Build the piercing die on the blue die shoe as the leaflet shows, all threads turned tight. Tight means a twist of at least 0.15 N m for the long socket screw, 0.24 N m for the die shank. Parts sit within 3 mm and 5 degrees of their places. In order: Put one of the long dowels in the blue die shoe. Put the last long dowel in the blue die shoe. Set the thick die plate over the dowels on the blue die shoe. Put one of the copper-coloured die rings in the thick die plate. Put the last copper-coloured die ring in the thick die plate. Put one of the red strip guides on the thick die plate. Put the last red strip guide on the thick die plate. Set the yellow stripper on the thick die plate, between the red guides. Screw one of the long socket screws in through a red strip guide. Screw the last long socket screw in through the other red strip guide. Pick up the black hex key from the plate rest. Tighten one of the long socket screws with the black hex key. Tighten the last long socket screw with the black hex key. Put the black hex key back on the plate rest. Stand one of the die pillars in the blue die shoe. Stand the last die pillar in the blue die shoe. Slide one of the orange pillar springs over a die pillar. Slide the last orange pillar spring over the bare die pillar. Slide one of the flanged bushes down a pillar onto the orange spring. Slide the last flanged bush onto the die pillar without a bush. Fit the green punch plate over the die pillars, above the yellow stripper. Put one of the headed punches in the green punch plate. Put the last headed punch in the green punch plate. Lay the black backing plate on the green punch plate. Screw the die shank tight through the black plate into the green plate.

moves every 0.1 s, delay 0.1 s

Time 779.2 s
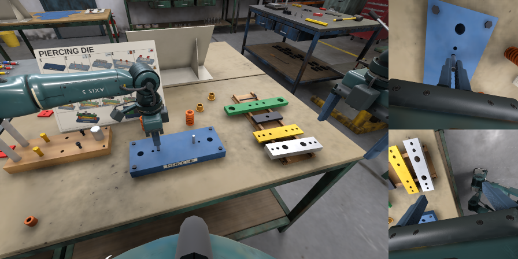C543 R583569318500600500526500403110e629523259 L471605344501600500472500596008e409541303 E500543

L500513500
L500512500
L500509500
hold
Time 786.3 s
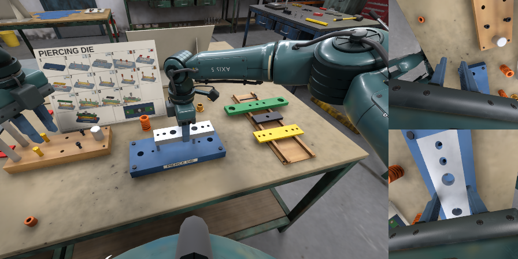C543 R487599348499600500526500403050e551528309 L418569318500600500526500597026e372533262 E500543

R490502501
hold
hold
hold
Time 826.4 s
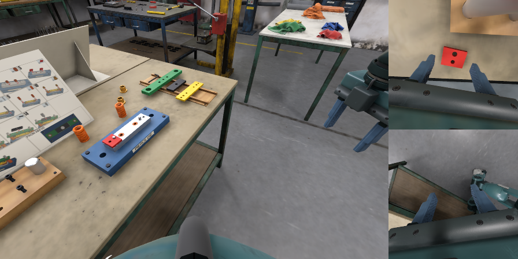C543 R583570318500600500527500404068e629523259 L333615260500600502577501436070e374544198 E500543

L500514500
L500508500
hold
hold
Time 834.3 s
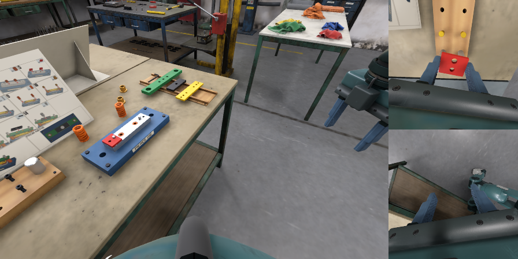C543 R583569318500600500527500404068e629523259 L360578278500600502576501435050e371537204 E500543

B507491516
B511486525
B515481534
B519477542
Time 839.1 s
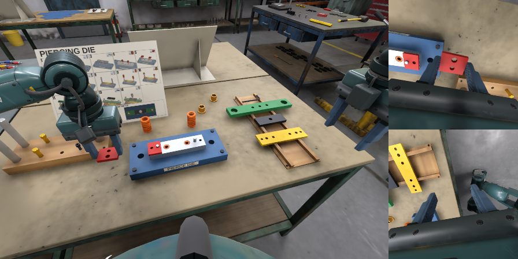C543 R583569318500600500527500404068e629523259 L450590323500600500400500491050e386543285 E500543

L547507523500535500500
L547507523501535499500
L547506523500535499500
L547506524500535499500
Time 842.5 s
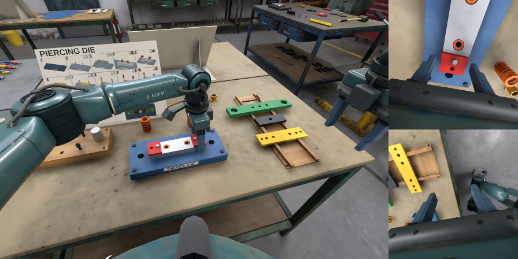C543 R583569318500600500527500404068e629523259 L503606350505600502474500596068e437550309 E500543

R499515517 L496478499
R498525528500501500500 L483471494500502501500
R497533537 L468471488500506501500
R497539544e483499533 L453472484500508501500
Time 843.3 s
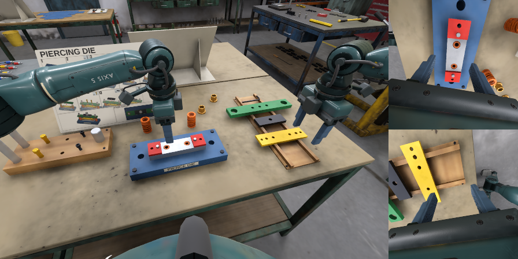C543 R581596349499600499524500403068e615527284 L473587338503600502492498600068e406542301 E500543

R498535541502501500500 L439481478499511502500
R498526531 L439482478499511502500
R498517520 L440482477499511501500
R499507510 L439481477499511501500
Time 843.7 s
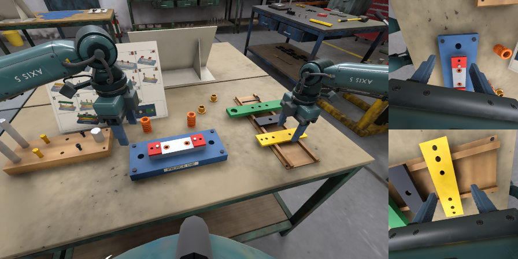C543 R580607361499600500523500403068e606534294 L451580330502600502506498600068e387539286 E500543

L441481478499510502500
R500500501 L444482479498510502500
L450485481498509501500
L462489486499507501500
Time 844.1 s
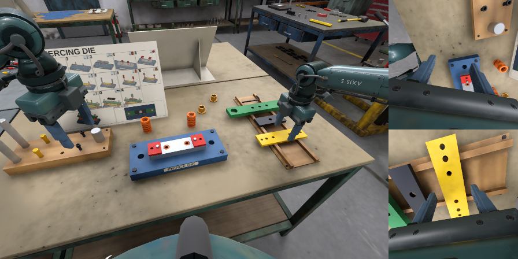C543 R580608363499600501524501403068e605534294 L427572321501600501520499598068e374538269 E500543

L475492491500504501500
L488496496499502501500
hold
L500500500
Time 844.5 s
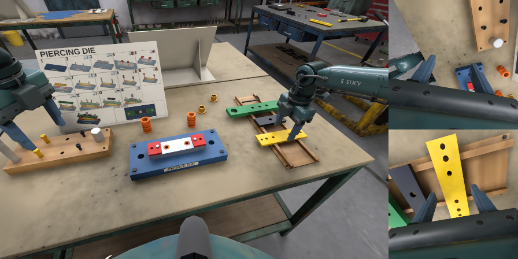C543 R580609363499600501524501403068e605534294 L418569318500600500526500597068e372537264 E500543

L500500500500500500500
R500501500
R500508500
R500516500
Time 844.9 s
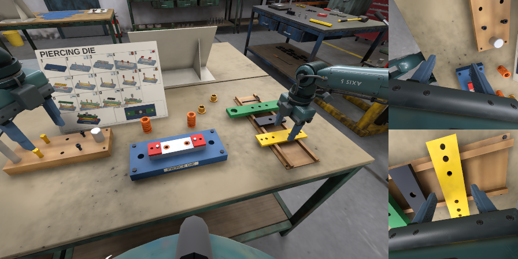C543 R580611363499600501524501403068e605535294 L418569318500600500526500597068e372537264 E500543

R500519500
R500517500
R500510500
hold
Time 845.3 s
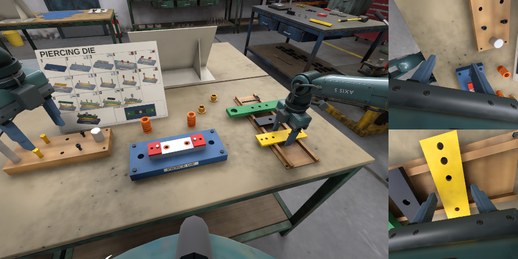C543 R580616363499600501523501403068e604538295 L418569318500600500526500597068e372537263 E500543

hold
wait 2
R500500500499500500460
R500500499499500500460
R500500500500500500460
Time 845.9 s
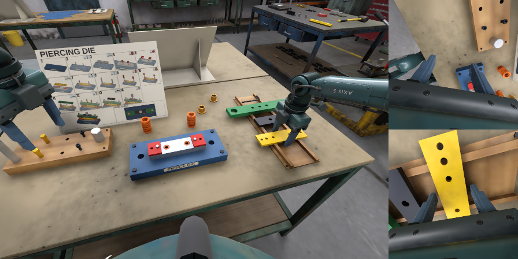C543 R580616363499600500523500403057e604538295 L418569318500600500526500597068e372537263 E500543

R500500500501500500460
R500500500500500500460
R500500500500500500490
R500500500500500500490
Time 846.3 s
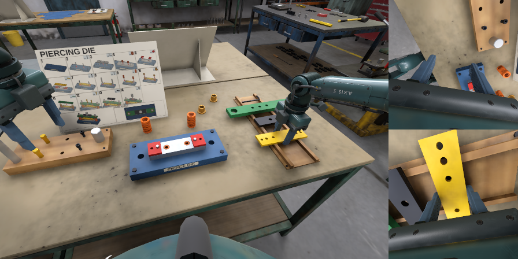C543 R580616363499600500524501403050e604538295 L418569318500600500526500597068e372537263 E500543

R500500500500500500490
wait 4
R499490500
R494480499
R478472497e498482500
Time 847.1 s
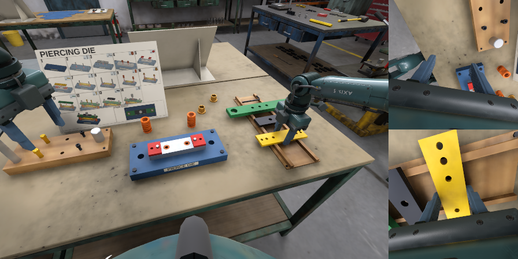C543 R579615363499600500524500403050e604536295 L418569318500600500526500597068e372537263 E500543

R460470493e492481504 L500500499
R445475491e485483508 Le498497498
R439482490e479486512
R436486488
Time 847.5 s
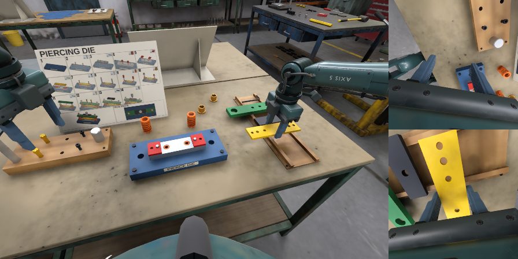C543 R562604360499600500523500403050e599529298 L418569318500600500526500597068e372536263 E500543

R435487488
R435489488
R435490488
R435492488
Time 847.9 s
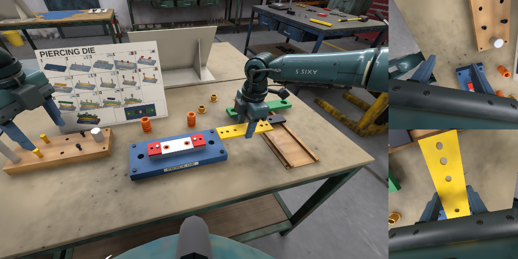C543 R535600354500600500523500403050e585527304 L418569318500600500526500597068e372536263 E500543

R434494487500499500500e456495512
R434496488e452496510
R436497489
R440500489
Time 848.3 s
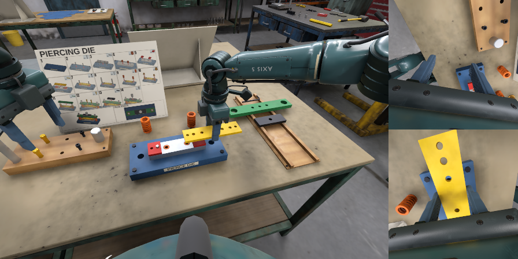C543 R504599349500600500524500403050e565526309 L418569318500600500526500597068e372536263 E500543

R447503489
R462505492
R477506496501499501500
R490504499
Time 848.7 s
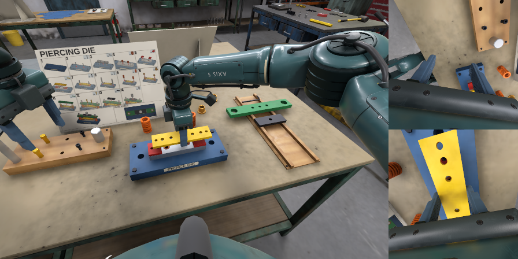C543 R488601345500600500524500403050e551529309 L418569318500600500526500597068e372536263 E500543

hold
hold
hold
R499502500
R498505500499500500500
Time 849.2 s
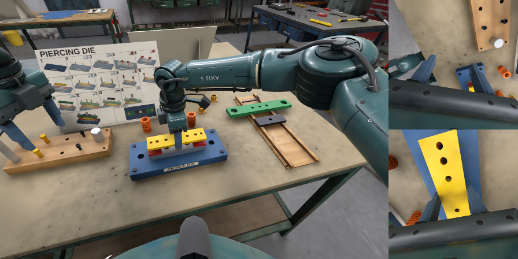C543 R486602345499600500525500403050e550530310 L418569318500600500526500597068e372536263 E500543

R498507499
R500506500
R500506500
R500505500
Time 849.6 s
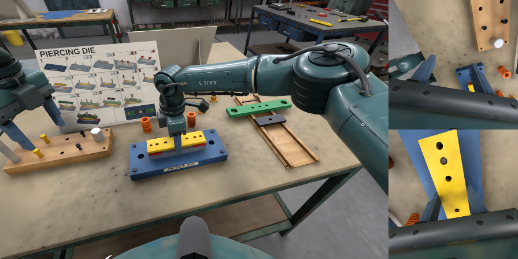C543 R485606345499600499525499403050e549532310 L418569318500600500526500597068e372536263 E500543

R500503499
hold
hold
R500502500500500499518
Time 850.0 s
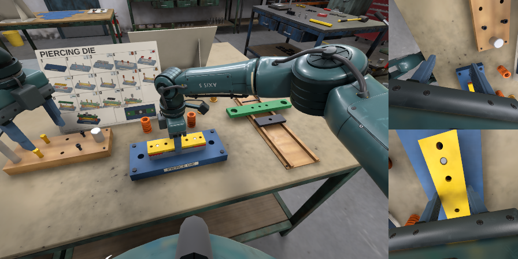C543 R485606345499600500525500403050e549533310 L418569318500600500526500597068e372536263 E500543

hold
hold
hold
hold
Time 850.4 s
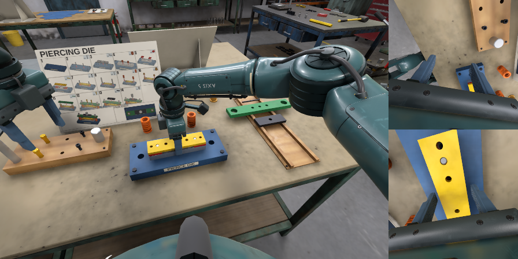C543 R485607345500600500525500403068e549533310 L418569318500600500526500597068e372537263 E500543

hold
R500490500 L497507506500497500465
R502479499 L494515513500493500500
R510470497 L490526521500488500500
R521469494 L487534528501484499500
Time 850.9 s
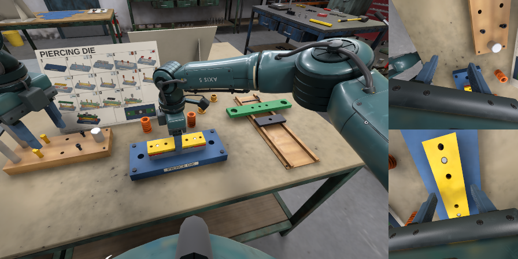C543 R488598344500600500525500403068e552528310 L415577325500600500513500599045e372538265 E500543

R538472490 L485540533501480499500
R552476486e554476492 L484543535501479500500
R560480484499500500500e560479487 L484541533501481500500
R562483482e561484482 L485537530501483500500
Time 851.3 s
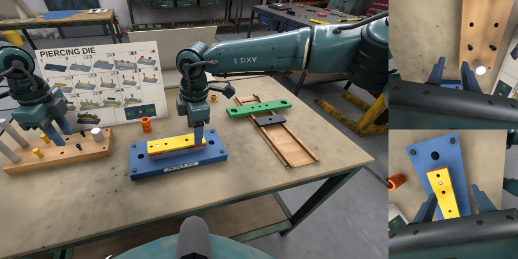C543 R506589339500600500525500403068e573519306 L409593337501600500488500599033e375543270 E500543

R563485481e560489477 L489527523501486500500
R563485482e558491472 L493518515501491500500
R563484482e555493468 L497508508501496500500
R562484482
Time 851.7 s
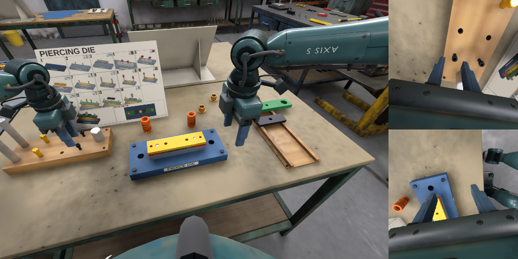C543 R533582332499600500525501403068e597514295 L406601344501600501474499597033e378546274 E500543

R562485482
R563485483
R563485483
R562485483499499499500
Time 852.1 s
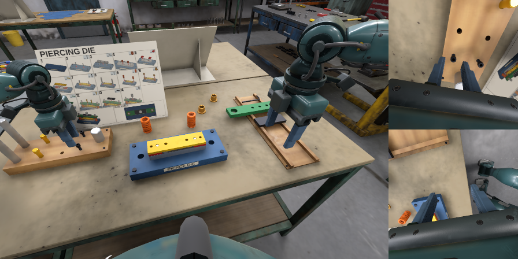C543 R562574324499600500525501403068e617517277 L406601344501600501474499597033e378546274 E500543

R558486484e530511457 L500500500
R551488486e523510462
R538491489
R526494493
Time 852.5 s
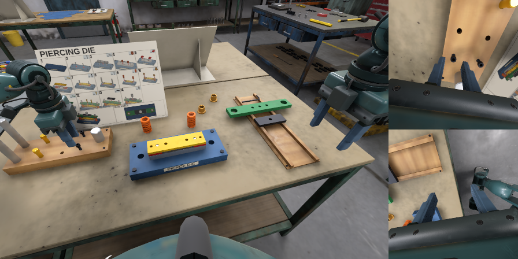C543 R581570318500600500526500403068e628522261 L406601344501600501474499597033e377546274 E500543

R514497497
hold
hold
hold
hold
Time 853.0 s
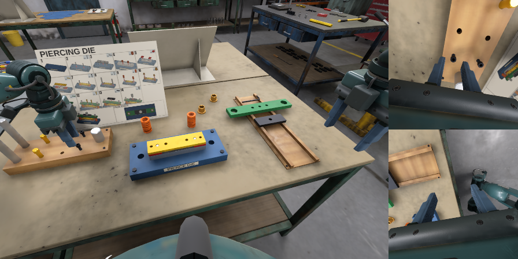C543 R583569318500600500526500403068e629523259 L406601344501600501474499597033e378546274 E500543

L501507500
L501514501
L501517501
L500514500499500500500
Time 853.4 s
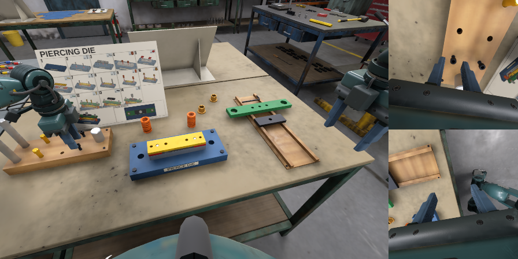C543 R583569318500600500526500403068e629523259 L406605344501600501474499597033e378547274 E500543

L500508500
L500503500
hold
hold
